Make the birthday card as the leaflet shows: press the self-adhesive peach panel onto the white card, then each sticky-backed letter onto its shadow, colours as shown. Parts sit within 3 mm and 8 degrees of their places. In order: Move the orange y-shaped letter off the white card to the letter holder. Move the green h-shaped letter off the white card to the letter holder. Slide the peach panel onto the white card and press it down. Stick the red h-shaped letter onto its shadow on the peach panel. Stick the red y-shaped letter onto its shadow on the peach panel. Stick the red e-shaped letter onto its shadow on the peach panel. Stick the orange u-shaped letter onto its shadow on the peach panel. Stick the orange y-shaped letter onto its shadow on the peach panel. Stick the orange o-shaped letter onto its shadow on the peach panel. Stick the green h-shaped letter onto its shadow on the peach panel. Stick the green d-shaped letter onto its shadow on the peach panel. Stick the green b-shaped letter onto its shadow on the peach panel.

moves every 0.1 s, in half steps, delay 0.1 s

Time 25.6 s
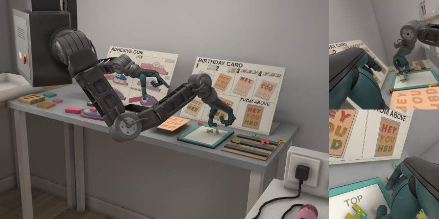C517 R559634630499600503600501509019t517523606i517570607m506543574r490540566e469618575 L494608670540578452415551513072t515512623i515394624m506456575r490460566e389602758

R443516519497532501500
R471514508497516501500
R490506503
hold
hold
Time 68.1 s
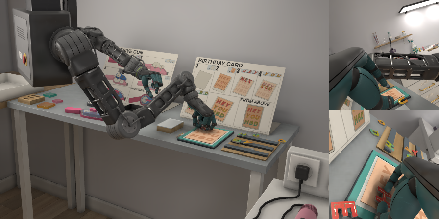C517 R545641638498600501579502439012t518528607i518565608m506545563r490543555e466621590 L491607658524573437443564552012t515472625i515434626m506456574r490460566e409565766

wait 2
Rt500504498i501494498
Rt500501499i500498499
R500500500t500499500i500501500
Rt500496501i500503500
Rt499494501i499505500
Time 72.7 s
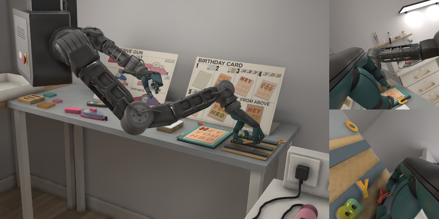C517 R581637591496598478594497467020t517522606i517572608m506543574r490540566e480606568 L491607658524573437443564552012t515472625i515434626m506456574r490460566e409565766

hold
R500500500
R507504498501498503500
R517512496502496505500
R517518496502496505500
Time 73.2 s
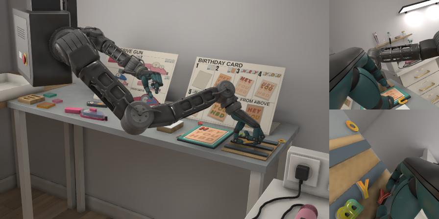C517 R582638591495598479595498468020t517522606i517572608m506543574r490540566e480606568 L491607658524573437443564552012t515472625i515434626m506456574r490460566e409565766

R508520497
R501516498
R499512497
R501506498
hold
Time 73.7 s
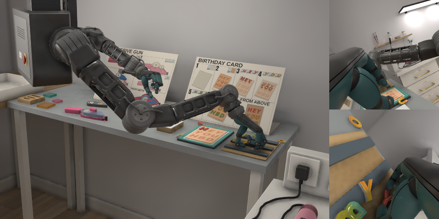C517 R584642590493598480595500470020t517522606i517572608m506543574r490540566e481606570 L491607658524573437443564552012t515472625i515434626m506456574r490460566e409565766

R498504499
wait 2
Rt501505500i501495500
hold
Ri501495500
Ri500495500
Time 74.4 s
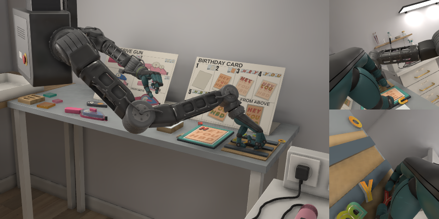C517 R584642590493598480595500469015t518525607i518567608m506543574r490540566e481606570 L492607658524573437443564552012t515472625i515434626m506456574r490460566e409565766

Rt499498500i500499500
Rt499501499i500498499m500500499r500500499
Rt500503498i501497498m500500497r500500497
hold
Rt500504499i501495499m500500497r500500497
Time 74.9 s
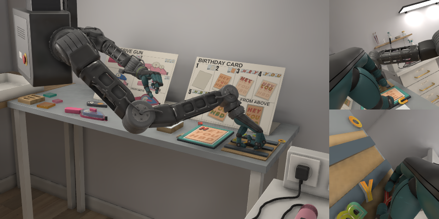C517 R584642590493598480595500469014t518525606i518566608m506543572r490540564e481606570 L492607658524573437443564552012t515472625i515434626m506456574r490460566e409565766

Ri501494498m500500497r500500497
Rt500505499i501493498m500500497r500500497
Rt500506498i501493497m500500497r500500497
R501500498
R500494500m500500497r500501497
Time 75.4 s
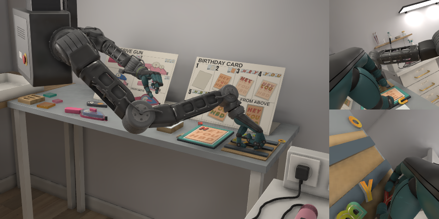C517 R584642590493598480595500469014t518526607i518566608m506543568r490540560e481606570 L492607658524573437443564552012t515472625i515434626m506456574r490460566e409565766

R498484506500496500500
R494472515503488499500t499504498i500495498m500500497
R485470526503478499500t499502499i500496499m500501498r500501499
R477474536504468500500m500501500r500501501
R474482544508462501500m500500502
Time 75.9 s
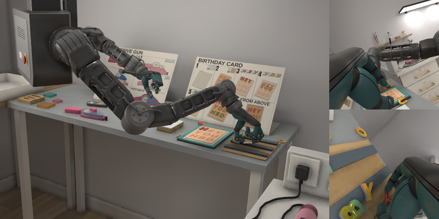C517 R582636594496598480598500481014t518526607i517566608m506544564r490542557e480606568 L492607658524573437443564552012t515472625i515434626m506456574r490460566e409565766

R471488547508458501500i501496498r500500502
R470492549508456501500
R470494549508456501500i501495498
R470496549510456502500t500503498r500500499
R468500548509456504500
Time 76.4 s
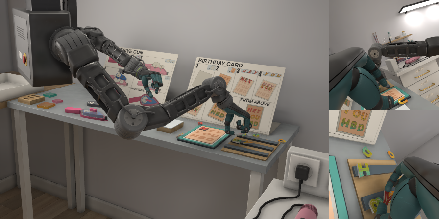C517 R574633607502599487598500521014t517526607i518566608m506544566r490542559e475607562 L491607658524573437443564552012t515472625i515434626m506456574r490460566e409565766

R468502548509456504500t500502498i501496498
R470504549507456505500t500503498i501495498
R471504547507456505500m500501499
R471506547509456505500m500501498
R470510549506456507500r500501499
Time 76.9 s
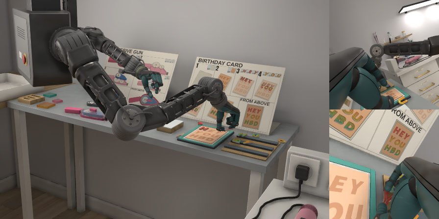C517 R566634620503600496581500559014t518526607i518566608m506544565r490542558e473608559 L492607658524573437443564552012t515472625i515434626m506456574r490460566e409565766

R471512547506458507500
R476514540506464507500t499502499i500496499m500500501
R482518529505474504500i500496498r500499501
R489514517501484503500m500499502r500499502
hold
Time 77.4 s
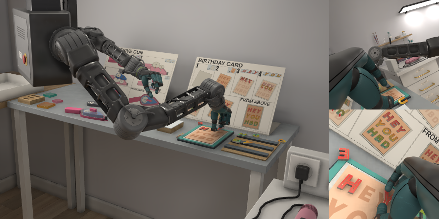C517 R559638631499600501558500582015t517526607i517566608m506545565r490542558e475608561 L491607658524573437443564552012t515472625i515434626m506456574r490460566e409565766

hold
hold
R500504500506498507500
R500508500510496513500
R503508499506498511500
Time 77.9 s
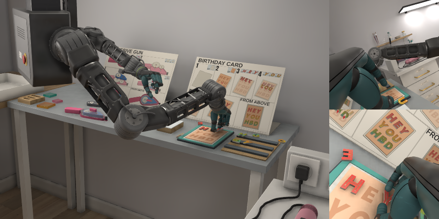C517 R559639632495600503556500583014t517526607i517566608m506544566r490542559e475608562 L491607658524573437443564552012t515472625i515434626m506456574r490460566e409565766

R501508498502500505500
R500506500
R500504500
R500502500
hold
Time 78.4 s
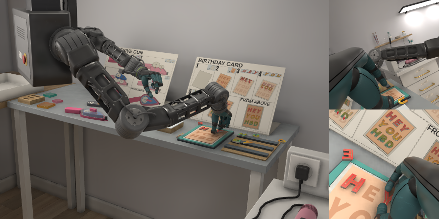C517 R559640632492600505555500583014t517526607i517566608m506544566r490542559e476608563 L491607658524573437443564552012t515472625i515434626m506456574r490460566e409565766

hold
Ri501497499
Rt500501500i500499500
Rt500499500i500501500
R500500500t500496501i500503500
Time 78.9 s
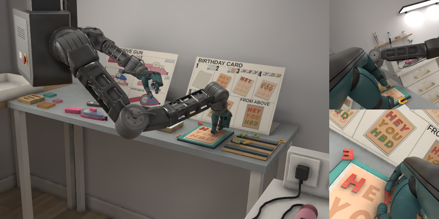C517 R559640632492600505555500583014t517526607i517567608m506544566r490542559e476608563 L492607658524573437443564552012t515472625i515434626m506456574r490460566e409565766

Rt499494500i499505500
Rt499495500i499507500m500500504r500499503
Rt499497499m500500506r500499505
Ri500502499m500500506r500499505
Rr500499504
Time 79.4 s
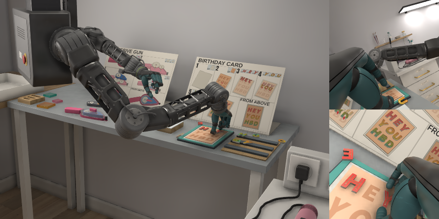C517 R559640632492600505555500583025t516519607i516574608m506544571r490541563e476608563 L491607658524573437443564552012t515472625i515434626m506456574r490460566e409565766

Rm500500502
hold
Rm500500501
R500498500
R500492500
R502486501501500498500
R514486514504500489500
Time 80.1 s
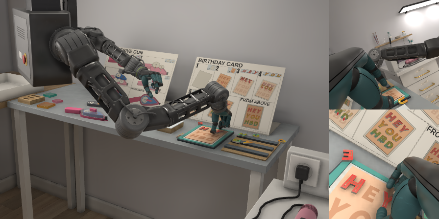C517 R559639632492600505555500583025t516519606i517574607m506544574r490540566e476608563 L491607658524573437443564552012t515472625i515434626m506456574r490460566e409565766

R525494525507500481500
R522502526509500482500
R516506519507502488500
R509510510503502493500
R503512503
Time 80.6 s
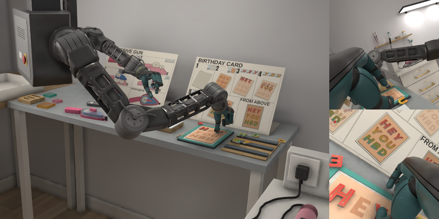C517 R564638637504599511555489583025t516519606i517574607m506544574r490540566e475609565 L491607658524573437443564552012t515472625i515434626m506456574r490460566e409565766

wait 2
Rt500500501
hold
Rt498497501i499504500
R499502502t498496501
R497496501t498495501
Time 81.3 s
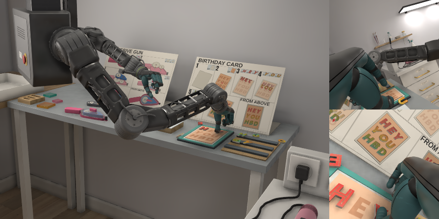C517 R565639637505599511555488583026t516519606i516576607m506544574r490540566e475609565 L492607658524573437443564552012t515472625i515434626m506456574r490460566e409565766

R486484508499498502500t500496501
R473472520497498503500
R455472538494500504500t501501500
R440482550492500505500
R431496557491500507500
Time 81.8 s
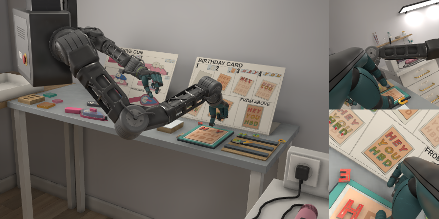C517 R557634643503600507555492583030t516515607i516578607m506544574r490540566e475609566 L492607658524573437443564552012t515472625i515434626m506456574r490460566e409565766

R432504553492500505500
R447510544494500504500
R463516529496498505500
R482512514
hold
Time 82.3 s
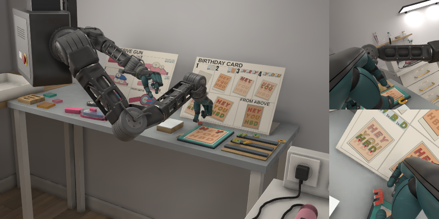C517 R543636653498600501555500584030t516516607i516578607m506544574r490540566e473612569 L491607658524573437443564552012t515472625i515434626m506456574r490460566e409565766

hold
hold
R505510508
R509518516
R506520513
R502518505
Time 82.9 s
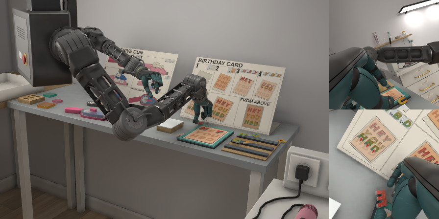C517 R544638655498600501555500584030t516516607i516578607m506544574r490540566e473613571 L491607658524573437443564552012t515472625i515434626m506456574r490460566e409565766

R500514500
R498510499
R500504500
hold
hold
